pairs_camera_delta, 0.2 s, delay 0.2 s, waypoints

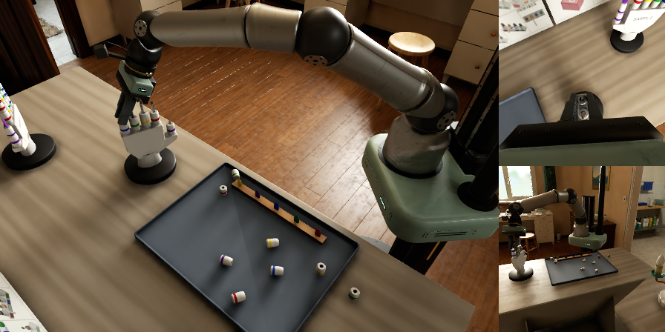R -307 -119 895, -45 77 45, -47 -63 62, 18. Base. Camera 743, 1 -70 -71

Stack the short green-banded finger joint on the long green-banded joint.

position x=+0 y=-1 z=-1 rotation rx=+0.0 ry=+0.1 rz=-0.1 grip=+17 | base forward=+0 left=+0 turn_left=+0.0
